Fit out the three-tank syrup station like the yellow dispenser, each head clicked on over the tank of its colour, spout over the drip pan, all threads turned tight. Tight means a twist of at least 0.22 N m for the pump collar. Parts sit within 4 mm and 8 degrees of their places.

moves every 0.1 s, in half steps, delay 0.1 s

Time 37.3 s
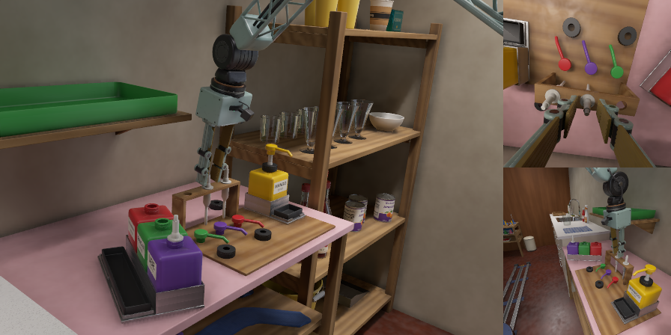C517 R478603569485598512437500422040e557450490

hold
hold
R500500500500500500460
hold
hold
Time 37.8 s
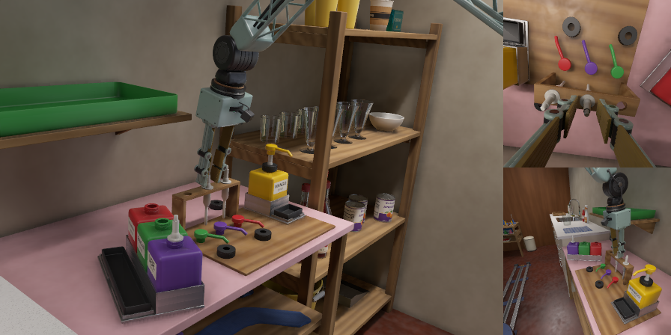C517 R478603569485598513437500422040e558450490

hold
hold
hold
hold
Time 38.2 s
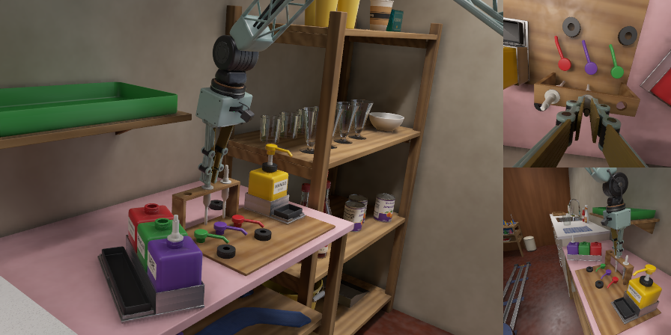C517 R478603569485598513437500422012e558450490

hold
R500494500
R500468500
R500436500
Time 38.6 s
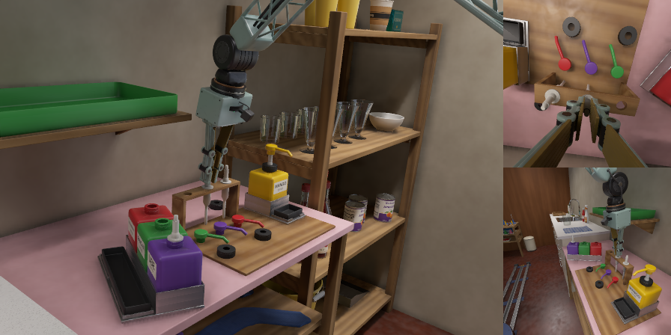C517 R478600569484598513437500422011e558449489

R500408500
R500400500
R500396500
R498398496
